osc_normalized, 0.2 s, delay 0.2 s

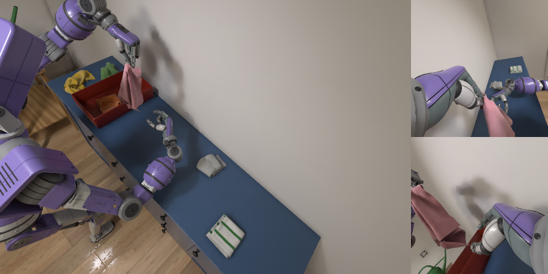R 544 -106 188, -25 97 -3, 95 25 19, 24, tips 15 20 124, 15 73 125, 6 44 75, -10 40 66. L 537 -14 443, -12 -29 -95, -54 82 -18, 0, tips 10 -39 124, 17 -52 126, 6 -45 63, -10 -43 56. Base. Camera 180 -614 1000, 49 26 -83, 67 -73 16

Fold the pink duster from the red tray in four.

[-0.034, 0.054, 0.001, 0.010, -0.075, -0.075, 0.65, 0.000, 0.009, 0.004, 0.000, -0.010, 0.003, 0.005, 0.000, -0.001, 0.000, 0.000, 0.006, 0.000, 0.000, 0.000, 0.000, 0.000, 0.000, 1.00, 0.000, 0.000, 0.000, 0.000, 0.000, 0.000, 0.000, 0.000, 0.000, 0.000, 0.000, 0.000, 0.000, 0.000, 0.000]
